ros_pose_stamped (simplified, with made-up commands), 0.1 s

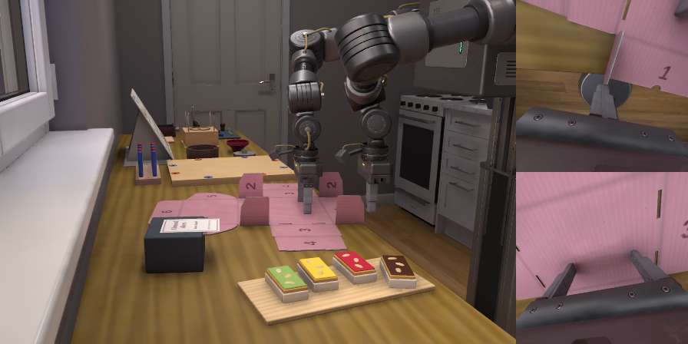R 475 -42 815, 0 0 -100, -6 -100 0, 100. L 339 102 846, 0 0 -100, -3 -100 0, 0. Camera 741 1196 1206, -11 -97 -23, -99 11 0
right_pose: {position: {x: 0.4751, y: -0.0416, z: 0.8149}, orientation: {x: -1.000, y: 0.028, z: -0.002, w: 0.000}}
right_gripper: {position: 0.0997}
left_pose: {position: {x: 0.3390, y: 0.1025, z: 0.8459}, orientation: {x: -1.000, y: 0.017, z: 0.001, w: 0.000}}
left_gripper: {position: 0.0000}

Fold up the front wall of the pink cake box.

right_pose: {position: {x: 0.4752, y: -0.0426, z: 0.8038}, orientation: {x: -1.000, y: 0.028, z: 0.000, w: 0.000}}
right_gripper: {position: 0.0993}
left_pose: {position: {x: 0.3481, y: 0.1024, z: 0.8558}, orientation: {x: -1.000, y: 0.017, z: 0.001, w: 0.000}}
left_gripper: {position: 0.0002}
